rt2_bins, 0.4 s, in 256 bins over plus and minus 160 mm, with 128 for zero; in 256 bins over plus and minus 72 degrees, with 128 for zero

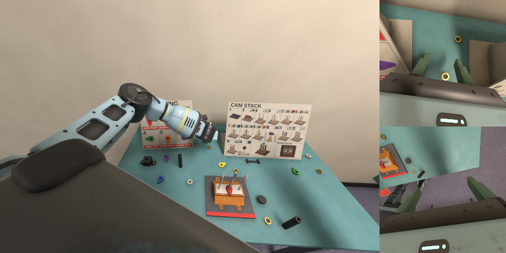R 446 -344 317, 1 1 -100, 42 -91 -1, 109. L 614 199 68, 64 19 -74, 29 -96 1, 57. Base. Camera 91 39 598, 68 35 -65, 46 -89 0

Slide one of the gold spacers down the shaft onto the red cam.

0 128 128 128 128 128 128 2 154 128 123 128 128 106 117 128 128 128
